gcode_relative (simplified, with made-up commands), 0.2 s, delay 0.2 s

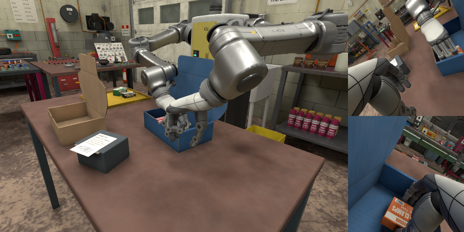R 446 344 38, -15 5 -99, -13 99 7, 59, tips 12 12 134, 25 87 135, 7 87 135, -11 87 131. L 546 548 132, 4 -8 -100, -50 86 -9, 40, tips 14 -23 134, 26 -78 135, 6 -79 135, -11 -43 71. Base. Camera 782 943 383, -43 -82 -38, -89 46 1

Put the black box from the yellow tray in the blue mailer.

T1 G91 G1 X0.0 Y0.0 Z29.2 A0.0 B0.0 C0.0 S58.7
T1 M100 (thumb) 0.0 0.9 0.0
T1 M100 (ring) 0.0 0.9 0.0
T2 G91 G1 X0.0 Y0.0 Z0.0 A0.0 B0.0 C0.0 S39.3
